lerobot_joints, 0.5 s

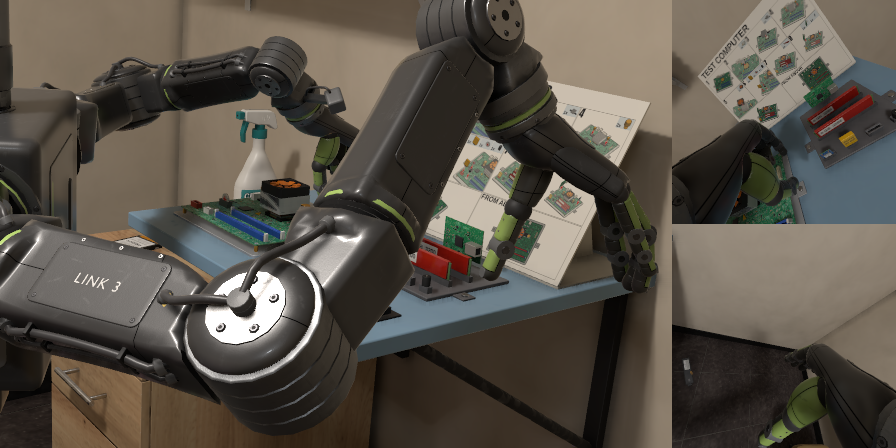R joints 91 43 -50 94 -116 104 -141, 538 -241 993, 0 0 -100, 100 0 0, 96, tips 15 -12 123, 21 106 124, 4 106 125, -13 107 122, -28 104 102. L joints 86 78 -67 122 58 -96 69, 442 399 882, 4 8 -100, -84 -54 -8, 21, tips 15 -22 124, 15 -72 125, 6 -43 74, -10 -40 66, -21 -40 59. Torso joints 225. Base. Camera 232 -997 1253, 14 95 -28, 99 -13 7
{"right_j1.pos": 90.8, "right_j2.pos": 42.7, "right_j3.pos": -50.3, "right_j4.pos": 94.1, "right_j5.pos": -115.5, "right_j6.pos": 103.8, "right_j7.pos": -141.0, "right_grip.pos": 100, "right_thumb_x.pos": 15.0, "right_thumb_y.pos": -12.0, "right_thumb_z.pos": 123.1, "right_index_x.pos": 21.1, "right_index_y.pos": 105.6, "right_index_z.pos": 124.2, "right_middle_x.pos": 4.0, "right_middle_y.pos": 106.3, "right_middle_z.pos": 125.3, "right_ring_x.pos": -12.5, "right_ring_y.pos": 106.7, "right_ring_z.pos": 121.6, "right_little_x.pos": -28.1, "right_little_y.pos": 104.4, "right_little_z.pos": 102.2, "left_j1.pos": 85.7, "left_j2.pos": 77.7, "left_j3.pos": -67.1, "left_j4.pos": 121.9, "left_j5.pos": 57.9, "left_j6.pos": -96.2, "left_j7.pos": 68.7, "left_grip.pos": 21, "left_thumb_x.pos": 14.8, "left_thumb_y.pos": -22.1, "left_thumb_z.pos": 124.1, "left_index_x.pos": 15.2, "left_index_y.pos": -71.8, "left_index_z.pos": 125.3, "left_middle_x.pos": 6.4, "left_middle_y.pos": -43.5, "left_middle_z.pos": 73.8, "left_ring_x.pos": -10.1, "left_ring_y.pos": -39.9, "left_ring_z.pos": 65.8, "left_little_x.pos": -21.1, "left_little_y.pos": -39.5, "left_little_z.pos": 59.2, "t1.pos": 225.3, "forward.pos": 0.0, "left.pos": 0.0, "turn_left.pos": 0.0}

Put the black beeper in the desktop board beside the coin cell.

{"right_j1.pos": 90.6, "right_j2.pos": 42.9, "right_j3.pos": -50.3, "right_j4.pos": 94.3, "right_j5.pos": -115.4, "right_j6.pos": 103.7, "right_j7.pos": -140.9, "right_grip.pos": 100, "right_thumb_x.pos": 14.9, "right_thumb_y.pos": -12.0, "right_thumb_z.pos": 123.1, "right_index_x.pos": 21.1, "right_index_y.pos": 105.6, "right_index_z.pos": 124.2, "right_middle_x.pos": 3.9, "right_middle_y.pos": 106.3, "right_middle_z.pos": 125.3, "right_ring_x.pos": -12.6, "right_ring_y.pos": 106.7, "right_ring_z.pos": 121.6, "right_little_x.pos": -28.2, "right_little_y.pos": 104.3, "right_little_z.pos": 102.2, "left_j1.pos": 88.1, "left_j2.pos": 54.5, "left_j3.pos": -71.5, "left_j4.pos": 110.5, "left_j5.pos": 52.7, "left_j6.pos": -101.6, "left_j7.pos": 76.8, "left_grip.pos": 21, "left_thumb_x.pos": 14.9, "left_thumb_y.pos": -21.9, "left_thumb_z.pos": 124.2, "left_index_x.pos": 15.2, "left_index_y.pos": -71.4, "left_index_z.pos": 125.2, "left_middle_x.pos": 6.4, "left_middle_y.pos": -43.6, "left_middle_z.pos": 74.1, "left_ring_x.pos": -10.2, "left_ring_y.pos": -40.1, "left_ring_z.pos": 65.3, "left_little_x.pos": -20.8, "left_little_y.pos": -39.6, "left_little_z.pos": 59.3, "t1.pos": 226.6, "forward.pos": 0.0, "left.pos": 0.0, "turn_left.pos": 0.0}
